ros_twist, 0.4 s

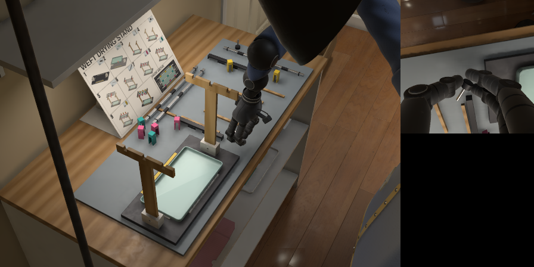R 619 -259 66, 11 1 -99, 33 94 5, 8, tips 0 -19 176, 15 5 176, -15 18 179. Base. Camera 248 908 1318, 29 -64 -71, -91 -41 0

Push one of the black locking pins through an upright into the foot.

twist: {linear: {x: -0.073, y: 0.235, z: 0.049}, angular: {x: 0.03, y: -0.26, z: -0.43}}
gripper: {position: 0.000}
thumb: {thumb_x: 0.000, thumb_y: 0.000, thumb_z: 0.000}
index: {index_x: 0.000, index_y: 0.000, index_z: 0.000}
middle: {middle_x: 0.000, middle_y: 0.000, middle_z: 0.000}
cmd_vel: {linear: {x: 0.000, y: 0.000}, angular: {z: 0.000}}
